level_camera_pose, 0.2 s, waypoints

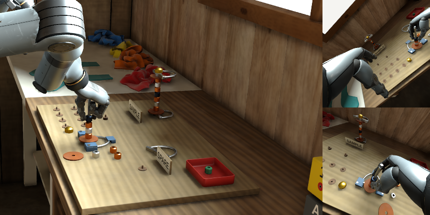R -170 524 1452, -18 94 29, 94 8 32, 8, tips 16 29 123, 25 62 125, 6 45 63, -14 42 56. L -341 389 1656, -1 100 0, -97 -1 -23, 96, tips 17 13 122, 29 -106 123, 6 -107 125, -18 -107 121. Base. Camera 630, 2 32 95, 100 -7 0
R457631613482594529594508532008t500500500i500500500m500500500r500500500 L415597664499600500403499477096t500500500i500500500m500500500r500500500 B500500500

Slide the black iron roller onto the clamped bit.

R457631613482594529594508532011t500497500i500502500
